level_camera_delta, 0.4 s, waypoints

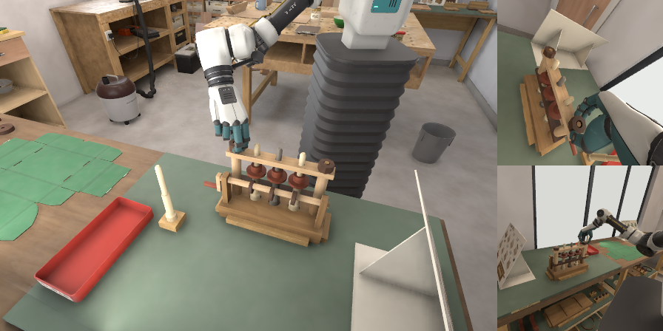R -28 375 532, -1 100 1, 36 1 -93, 26, tips 16 27 124, 24 68 125, 6 68 125, -10 43 56, -22 42 51. Base. Camera 607, 0 65 76, 100 -1 0

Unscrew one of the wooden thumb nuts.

R498500498500416499484t500522493i498491497m500490496r500500500l501499501 B500500500
